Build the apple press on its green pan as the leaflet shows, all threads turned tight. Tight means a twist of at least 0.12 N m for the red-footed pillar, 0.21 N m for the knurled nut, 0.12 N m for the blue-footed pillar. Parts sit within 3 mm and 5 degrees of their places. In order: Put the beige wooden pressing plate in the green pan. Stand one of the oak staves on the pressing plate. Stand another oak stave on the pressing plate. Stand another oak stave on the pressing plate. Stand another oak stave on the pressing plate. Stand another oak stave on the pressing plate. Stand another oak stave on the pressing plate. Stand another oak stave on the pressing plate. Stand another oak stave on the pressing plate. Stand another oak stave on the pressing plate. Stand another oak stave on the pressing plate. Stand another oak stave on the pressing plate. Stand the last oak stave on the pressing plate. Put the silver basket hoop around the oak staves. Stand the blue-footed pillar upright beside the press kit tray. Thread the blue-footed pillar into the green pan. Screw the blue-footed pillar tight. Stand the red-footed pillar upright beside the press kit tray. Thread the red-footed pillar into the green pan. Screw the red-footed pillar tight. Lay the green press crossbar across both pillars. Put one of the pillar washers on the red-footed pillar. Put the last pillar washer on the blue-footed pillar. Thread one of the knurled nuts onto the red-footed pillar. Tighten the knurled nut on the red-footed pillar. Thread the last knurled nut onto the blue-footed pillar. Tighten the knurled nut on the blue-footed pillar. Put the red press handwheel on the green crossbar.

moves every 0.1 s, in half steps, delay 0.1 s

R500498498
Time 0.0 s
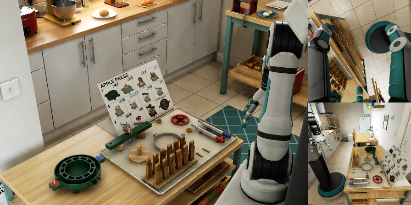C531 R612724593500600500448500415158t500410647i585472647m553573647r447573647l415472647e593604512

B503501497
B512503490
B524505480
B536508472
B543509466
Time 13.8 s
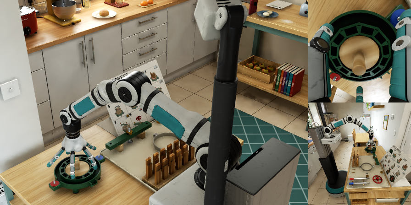C531 R416783598499600500558501418158t500412647i607465634m552572647r448572647l388463630e486663549

R548438498498546500500t500509500m494492500r506492500
R579430497498576500500t500506500m494492500r506492500
R601438495500600500500t500504500m494492500r506492500
R601456495500600500500t500504500m494492500r506491500
R581472495498582498500t500505500m494492500r506491500
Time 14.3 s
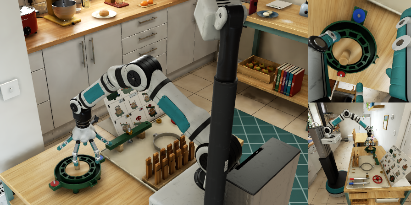C531 R431769597499600501509501400130t500427647i608465634m543559647r457559647l388463630e496645547

R565482496498566498500t500506500m494491500r506491500
R558486497498560498500t500507500m494491500r506492500
R558486497500560500500t500507500m494491500r507491500
R558486497500560500500t500508500m493491500r507491500
R560486498498560500500t500508500m493491500r507491500
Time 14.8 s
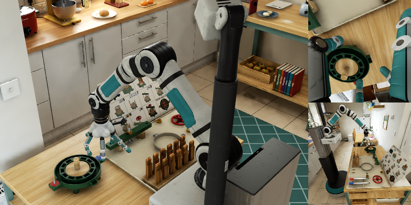C531 R449764596499600500446500416102t500437647i608465634m534546647r466546647l388463630e506633545

R560488498498560500500t500508500m493491500r507491500
R560490498500560498500t500508499m493491499r507491499
R559492495500560498500t500509499m493491499r507490499
R559494495500560500500t500510500m493490500r507490500
R558494497500562500500t500511500m493490500r507490500
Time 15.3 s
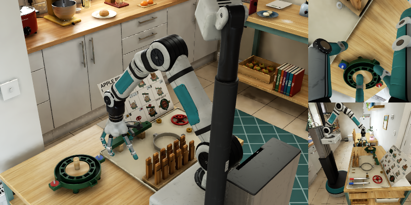C531 R464761595500600500409500459071t500450646i608465634m523533647r477532647l388463630e515627543

R560494498498562500500t500511500m493490500r507490500
R561496496498562500500t500511500m493491500r507491500
R558498497500562498500t500511500r503495500
R558500497500562498500t500511500m497495500r503495500
R565506496500570500500t500511500m498496500r503496500
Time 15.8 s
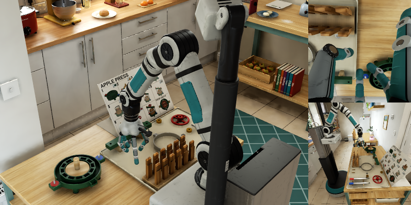C531 R480760594500600500401500516037t500468647i608465634m514519647r486519647l388463630e522622541

R577516495500586500500t500508500m499499499r501499499
R567524496500574500500t500505497i504499496m495494497r505494497l501500500
R538528498500540500500t500501500i505499495m499499500r501499500l500500499
R512524499t500501500m501501500r499501500l499500499
R502512498500502498500t500506498i503499497m498497498r502497498l501501501
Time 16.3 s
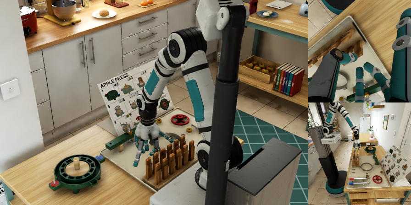C531 R495765594499600500428499569021t500479645i608465634m510514646r490514646l389464630e528621543

Rt500514493i500499500m493490494r507490494l503501503
Rt500514492i497501503m492489493r508489493l506502505
Rt500494504i505498495m503504503r497504503l498499498
R504508500t500490507i504499496
R504528502i506498495
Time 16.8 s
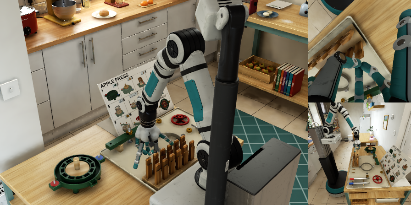C531 R495767594500600500429500570004t500490641i607465634m507507642r493507642l391465632e527621544

R504542502500500502500
R504544500
R504532498
hold
hold
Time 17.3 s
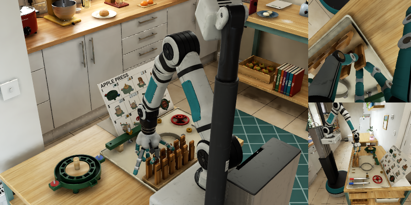C531 R496777594500600500429500570021t500481647i613463629m511515647r489515647l387463629e524626550

hold
hold
Rt500504500m498497500r502497500
Rt500506500m497496500r503496500
Rt500506500m497496500r503496500
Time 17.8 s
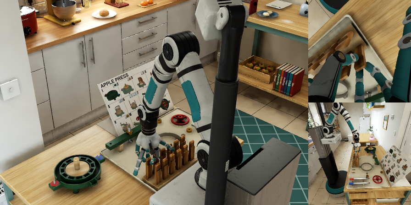C531 R496777594499600500429500570018t500483647i613463629m510514647r490514647l387463629e524626550

Rt500506500m497496500r503496500
Rt500506500m497496500r503496500
Rt500501499
Rt500505496i499500501m497495496r503495496l501500501
Rt500510493i495502504m495492494r505492494l504501504
